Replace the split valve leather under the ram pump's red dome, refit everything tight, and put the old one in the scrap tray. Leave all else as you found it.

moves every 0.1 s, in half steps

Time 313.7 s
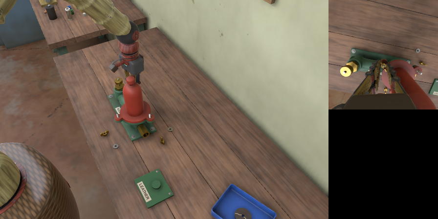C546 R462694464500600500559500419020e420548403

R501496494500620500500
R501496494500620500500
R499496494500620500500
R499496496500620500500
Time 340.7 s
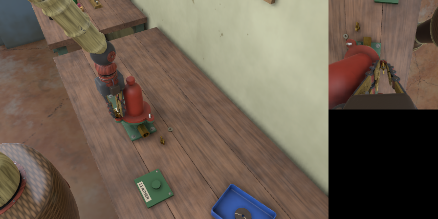C546 R445694437500600500419500442020e411537389

R500456498500432500500
R499482496500402500500
R501498496498386500500
R502498498498384500500
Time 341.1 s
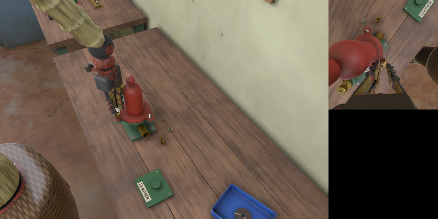C546 R445689437500600500466500406020e410534386

R500498498500384500500
R499498496500384500500
R499496496500384500500
R501496496500384500500
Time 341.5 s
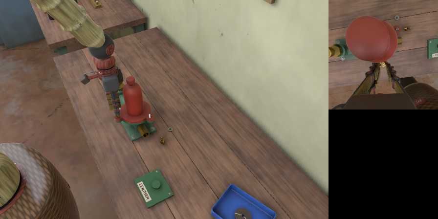C546 R445689437500600500545500411020e410534387

R500496498500384500500
R501498496500384500500
R500496498500384500500
R501498496500384500500
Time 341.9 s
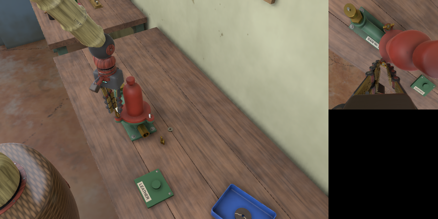C546 R445689437500600500596500471020e410534387

R500496498500384500500
R501500496500394500500
R500514498500446500500
R499528496500508500500
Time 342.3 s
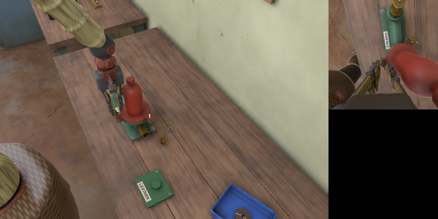C546 R446690437500600500593501536020e410535387

R498522498500564500500
R500506498500600500500
R500496498502616498500
R501496496502620498500
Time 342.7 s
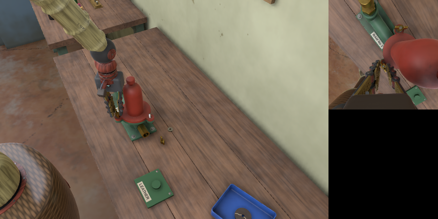C546 R445693437500600500597500478020e411536389

R501496496500620500500
R503496496500620502500
R503496496500620500500
R503496496500620500500
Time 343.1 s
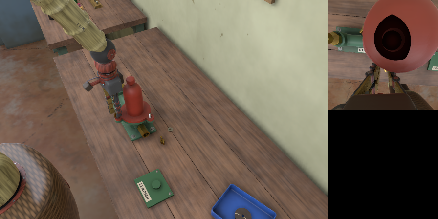C546 R445693437500600500548500413020e411536389

R500496498500620500500
R500496498502620500500
R499498496500620500500
R499498496500620500500
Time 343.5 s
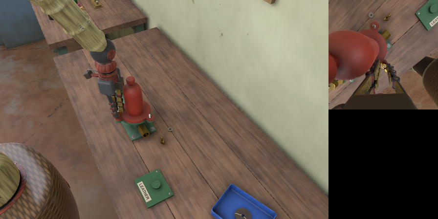C546 R446693437500600500467500405020e411536389

R499498496500620500500
R499498496500620500500
R499498496500618500500
R499494496500608500500
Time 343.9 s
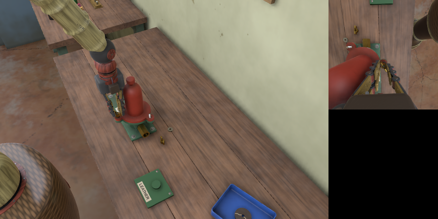C546 R446693437500600500408500461020e411536389

R498480498500556500500
R498468498502494500500
R498472498502436500500
R499488494500400500500
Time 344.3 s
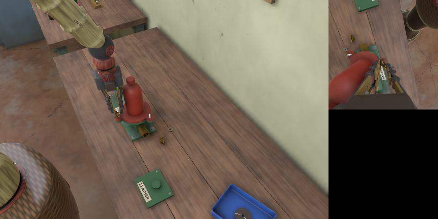C546 R445689437501600501405501468020e409534386

R501496496498384500500
R502498498498380500500
R500498498500380500500
R500496498500380500500
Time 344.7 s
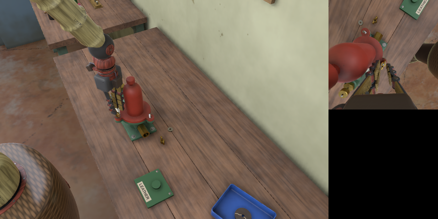C546 R445689437500600500460500408020e410534387

R501496496500380500500
R501496496500380500500
R501498496500382500500
R500498498500382500500
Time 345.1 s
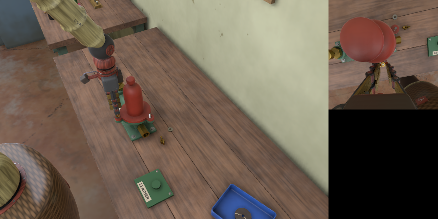C546 R445689437500600500541500409020e410534387

R500498498500380500500
R500496498500380500500
R501496496500380500500
R501496496500380500500
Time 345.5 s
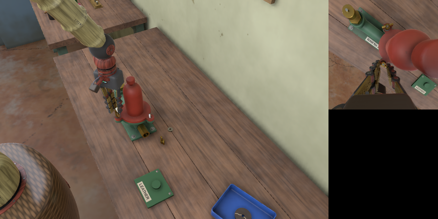C546 R445689437500600500595500469020e410534387

R499496496500380500500
R498498498500388500500
R500498498500426500500
hold
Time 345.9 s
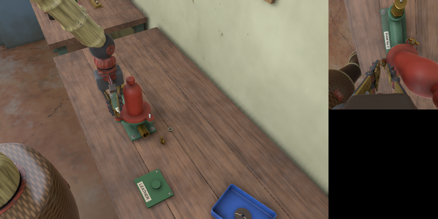C546 R445689437499600500592501540020e410534387

hold
hold
R499512496500516500500
R499526496500538500500
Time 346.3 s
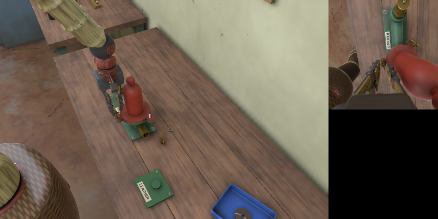C546 R445690437499600500592501539020e410535387

R498524498500572500500
R502508500502600498500
R500496498502616498500
R501496496500620500500
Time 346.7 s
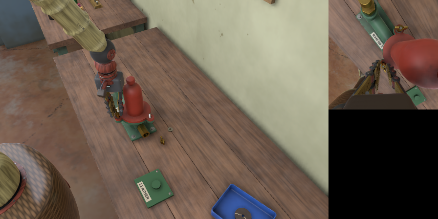C546 R445693437500600500597500478020e411536389

R501496496500620500500
R503496496500620500500
R503496496502620500500
R501496496502620500500
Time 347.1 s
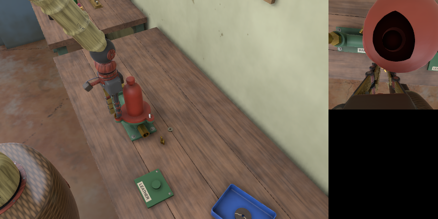C546 R445693437500600500548500412020e411536389

R501496496500620500500
R499496496500620500500
R498498498500620500500
R498498498500620500500
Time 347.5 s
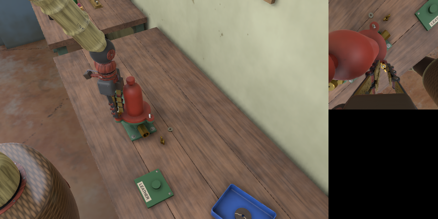C546 R445693437500600500467500406020e411536389

R501498496500618500500
R501498496502618500500
R499498496502620500500
R499494496500610500500
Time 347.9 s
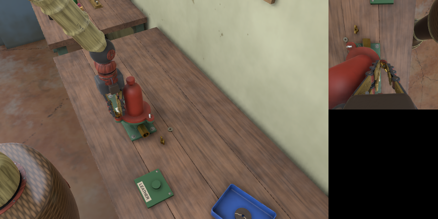C546 R446693437501600500408501461020e411536389

R499480496500558502500
R498466498500494500500
R500470498500434500500
R499488496500400500500
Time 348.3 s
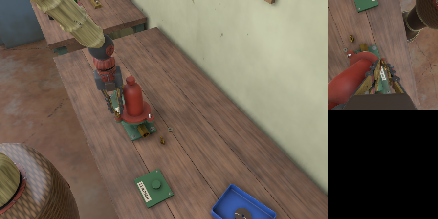C546 R445689437501600500405501467020e409534387

R500498498500384500500
R502498498500380500500
R500496498500380500500
R501496496500380500500
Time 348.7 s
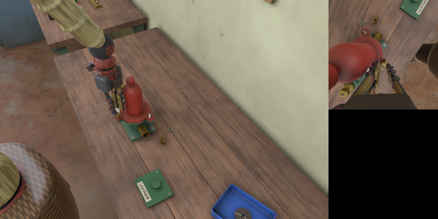C546 R445689437500600500460500409020e410534387

R499496496500380500500
R501498496500380500500
R500498498500380500500
R500498498500380500500
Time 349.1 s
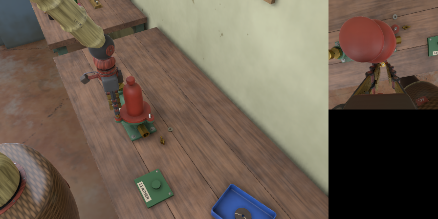C546 R445689437500600500541500409020e410534387

R500496498500382500500
R501496496500382500500
R501496496500380500500
R501498496500380500500
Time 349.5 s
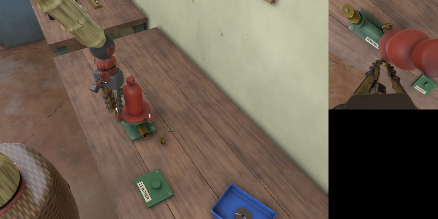C546 R445689437499600500595501469020e410534387

R500498498500380498500
R500500498500390498500
R498512498500444500500
R499526496500506500500
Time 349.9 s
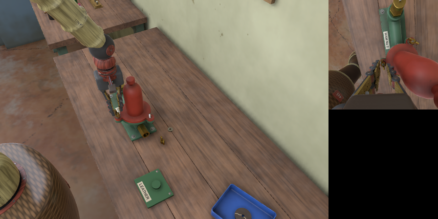C546 R445690437500600500593500536020e410535387

R501524496500566500500
R500508498500600500500
R500496498502616500500
R500494498502620500500
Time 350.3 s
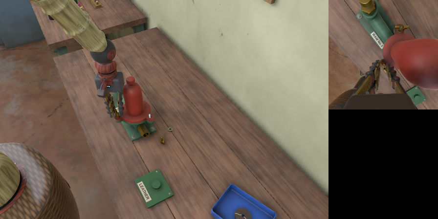C546 R445694437500600500597500478020e411537389

R503496496502620500500
R502496498500620500500
R501496496500620500500
R501496496500620500500
